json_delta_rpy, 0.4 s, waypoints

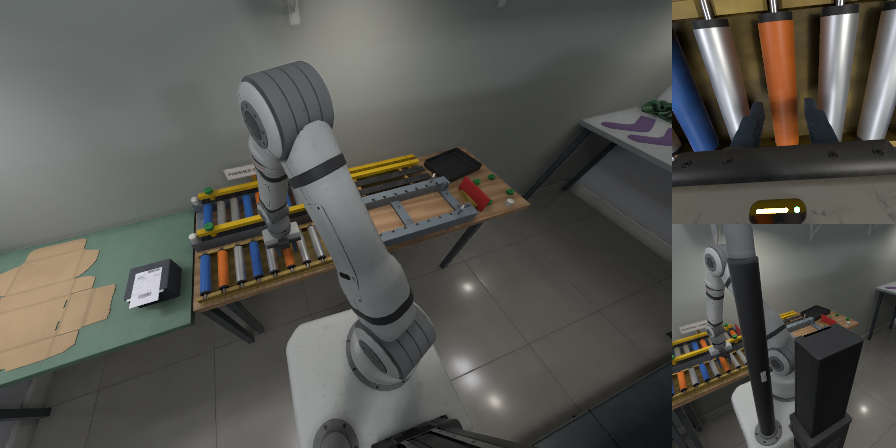R 447 180 41, 0 0 -100, 6 -100 0, 44. Base. Camera -5 129 740, 59 -17 -79, -28 -96 0

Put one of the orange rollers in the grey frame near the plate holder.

{"arm": {"position": {"x": 1.1, "y": 0.1, "z": -21.0}, "rotation": {"roll": 0.0, "pitch": -0.1, "yaw": 0.2}, "grip": 0.22}}
